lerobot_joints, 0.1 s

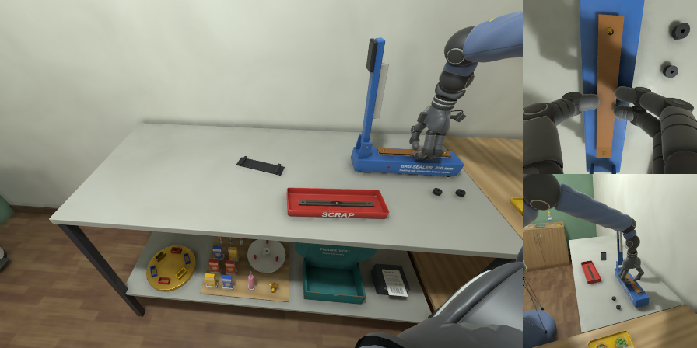R joints -9 117 -17 95 -60 24 -50, 540 -845 77, 0 0 -100, -86 50 -1, 22, tips 0 -27 160, 15 17 161, -15 17 161. Torso joints 566. Camera 130 -45 590, 69 -32 -65, -42 -91 -1
{"j1.pos": -9.5, "j2.pos": 117.3, "j3.pos": -17.1, "j4.pos": 94.7, "j5.pos": -60.0, "j6.pos": 23.9, "j7.pos": -50.3, "grip.pos": 14, "thumb_x.pos": 0.0, "thumb_y.pos": -27.3, "thumb_z.pos": 159.5, "index_x.pos": 15.2, "index_y.pos": 16.9, "index_z.pos": 160.8, "middle_x.pos": -15.2, "middle_y.pos": 16.9, "middle_z.pos": 160.8, "t1.pos": 565.7}

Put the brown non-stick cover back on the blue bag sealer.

{"j1.pos": -9.8, "j2.pos": 117.0, "j3.pos": -16.9, "j4.pos": 94.7, "j5.pos": -59.8, "j6.pos": 23.6, "j7.pos": -50.2, "grip.pos": 4, "thumb_x.pos": 0.0, "thumb_y.pos": -19.4, "thumb_z.pos": 155.8, "index_x.pos": 15.2, "index_y.pos": 11.0, "index_z.pos": 158.0, "middle_x.pos": -15.2, "middle_y.pos": 11.6, "middle_z.pos": 158.3, "t1.pos": 565.7}
